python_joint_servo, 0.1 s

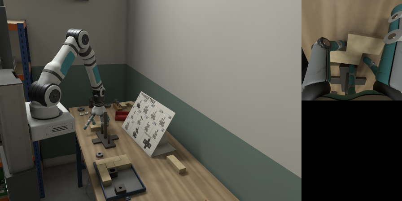R joints -31 40 117 0 23 90, 446 235 34, 0 0 -100, 52 -86 0, 70, tips 0 -43 147, 112 -37 129, 25 35 147, -25 35 146, -113 -36 129. Torso joints 754. Base. Camera -177 -1129 797, 58 73 -35, 80 -60 7
arm.servo_j([-0.544, 0.706, 2.039, 0.006, 0.397, 1.565])
arm.gripper.move(0.070)
arm.move_thumb(0.000, -0.043, 0.147)
arm.move_index(0.112, -0.037, 0.129)
arm.move_middle(0.025, 0.035, 0.147)
arm.move_ring(-0.025, 0.035, 0.146)
arm.move_little(-0.113, -0.036, 0.129)
torso.move(0.754)
base.move(0.000, 0.000, 0.000)

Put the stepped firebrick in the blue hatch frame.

arm.servo_j([-0.544, 0.705, 2.042, 0.002, 0.393, 1.568])
arm.gripper.move(0.068)
arm.move_thumb(0.000, -0.041, 0.147)
arm.move_middle(0.024, 0.034, 0.147)
arm.move_ring(-0.025, 0.035, 0.147)
